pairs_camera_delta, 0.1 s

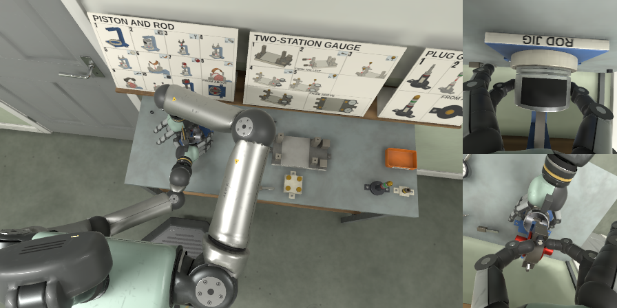R -168 -89 1157, -1 27 96, -95 29 -9, 15, tips 0 -17 129, 23 103 129, 0 15 131, -23 103 129. L -161 -74 1320, 11 -70 71, -99 -13 3, 77, tips 0 52 145, 23 -78 145, 0 -43 144, -23 -77 145. Base. Camera 1307, 0 -27 -96

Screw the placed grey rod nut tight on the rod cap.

R: position x=-1 y=+0 z=+0 rotation rx=+0.0 ry=+0.0 rz=+0.1 grip=-5 thumb thumb_x=+0 thumb_y=+4 thumb_z=+0 index index_x=+0 index_y=+0 index_z=+0 middle middle_x=+0 middle_y=-4 middle_z=-1 ring ring_x=+0 ring_y=+0 ring_z=+0 | L: position x=+0 y=+0 z=+0 rotation rx=-0.1 ry=+0.0 rz=+0.0 grip=-15 thumb thumb_x=+0 thumb_y=-15 thumb_z=+0 index index_x=+0 index_y=-1 index_z=+0 middle middle_x=+0 middle_y=+21 middle_z=-4 ring ring_x=+0 ring_y=+0 ring_z=+0 | base forward=+0 left=+0 turn_left=+0.0
